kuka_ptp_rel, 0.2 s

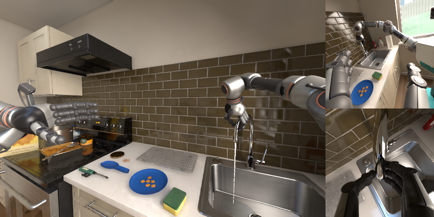R joints -28 145 16 46 -63 84 -36, 617 -614 1210, 25 -47 -85, -93 -35 -8, 19, tips 0 -17 144, 23 14 146, 0 20 147, -23 18 146. L joints 83 30 -38 77 -40 80 -155, 517 97 1279, -26 -96 -9, -89 27 -35, 126, tips 0 76 145, 23 -74 147, 0 -74 147, -23 -74 147. Torso joints 537. Base. Camera 137 -28 1335, 95 -31 -6, -31 -95 0

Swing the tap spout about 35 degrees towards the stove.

R: PTP_REL {A1 -0.06, A2 -0.31, A3 1.23, A4 0.11, A5 -1.12, A6 0.54, A7 0.34}
R: GRIP(22.0)
R: SET_thumb({thumb_x 0.0, thumb_y -1.7, thumb_z 0.5})
R: SET_index({index_x 0.0, index_y 1.1, index_z 0.2})
R: SET_middle({middle_x 0.0, middle_y 1.7, middle_z 0.5})
R: SET_ring({ring_x 0.0, ring_y 1.5, ring_z 0.2})
L: PTP_REL {A1 -0.04, A2 0.07, A3 0.06, A4 0.03, A5 0.05, A6 0.04, A7 -0.02}
